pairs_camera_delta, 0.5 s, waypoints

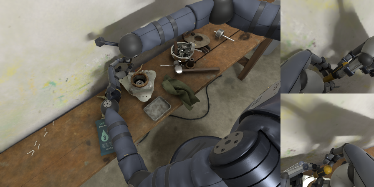R -46 -154 795, -8 44 90, 13 -89 44, 33, tips 15 22 125, 24 71 126, 6 70 125, -10 41 65, -21 39 60. L -53 -134 834, 70 -58 41, 70 66 -27, 14, tips 15 -32 125, 24 -61 126, 6 -61 125, -10 -42 56, -22 -42 51. Base. Camera 783, -3 -53 -85

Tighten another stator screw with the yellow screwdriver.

R: position x=+4 y=+0 z=+0 rotation rx=+4.4 ry=-26.8 rz=-55.2 grip=-1 thumb thumb_x=+0 thumb_y=+0 thumb_z=+0 index index_x=+0 index_y=+1 index_z=+0 middle middle_x=+0 middle_y=+0 middle_z=+0 ring ring_x=+0 ring_y=+0 ring_z=+0 little little_x=+0 little_y=+0 little_z=-1 | L: position x=+0 y=+0 z=+0 rotation rx=-0.1 ry=+0.0 rz=+0.4 grip=-14 thumb thumb_x=+1 thumb_y=-12 thumb_z=-3 index index_x=-1 index_y=+7 index_z=-2 middle middle_x=+0 middle_y=+4 middle_z=-1 ring ring_x=+0 ring_y=+0 ring_z=+0 little little_x=+0 little_y=+0 little_z=+0 | base forward=+0 left=+0 turn_left=+0.0
